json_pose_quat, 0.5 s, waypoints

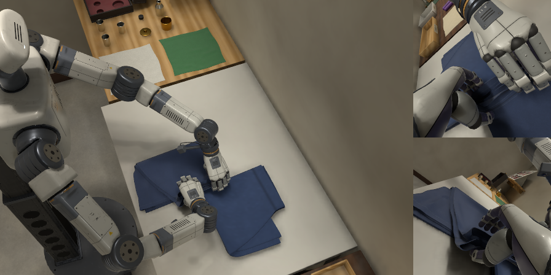R 456 -196 48, -5 43 -90, -10 90 43, 47, tips 15 16 124, 21 78 126, 4 78 125, -13 79 121, -27 80 109. L 569 -178 58, -1 11 -99, -10 99 11, 47, tips 15 -16 124, 21 -78 126, 4 -78 125, -12 -78 122, -28 -81 109. Base. Camera 335 -955 1559, 15 54 -83, 96 -29 -1
{"right": {"position": [0.456, -0.196, 0.048], "rotation": [0.013, 0.052, -0.973, -0.222], "gripper": 0.047, "thumb": [0.015, 0.016, 0.124], "index": [0.021, 0.078, 0.126], "middle": [0.004, 0.078, 0.125], "ring": [-0.013, 0.079, 0.121], "little": [-0.027, 0.080, 0.109]}, "left": {"position": [0.569, -0.178, 0.058], "rotation": [0.003, 0.052, -0.997, -0.057], "gripper": 0.047, "thumb": [0.015, -0.016, 0.124], "index": [0.021, -0.078, 0.126], "middle": [0.004, -0.078, 0.125], "ring": [-0.012, -0.078, 0.122], "little": [-0.028, -0.081, 0.109]}, "base": [0.000, 0.000, 0.000]}

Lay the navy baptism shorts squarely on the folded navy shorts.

{"right": {"position": [0.456, -0.207, 0.054], "rotation": [0.012, 0.048, -0.974, -0.222], "index": [0.021, 0.078, 0.125], "ring": [-0.012, 0.078, 0.121]}, "left": {"position": [0.568, -0.181, 0.064], "rotation": [0.003, 0.052, -0.997, -0.049], "thumb": [0.015, -0.015, 0.124], "index": [0.021, -0.078, 0.125], "ring": [-0.012, -0.079, 0.122], "little": [-0.027, -0.081, 0.109]}}
